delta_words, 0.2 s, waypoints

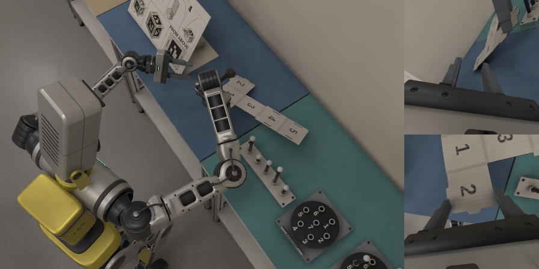R 27 1283 719, 11 98 15, 83 0 -56, 86. L -71 1267 849, 98 17 -10, -19 81 -56, 40. Camera 2265, -1 91 42, 100 2 0

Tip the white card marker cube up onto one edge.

R left 14 up 19 away 22 tipnear 4 ccw 8 tipleft 2 close 6 L right 8 down 22
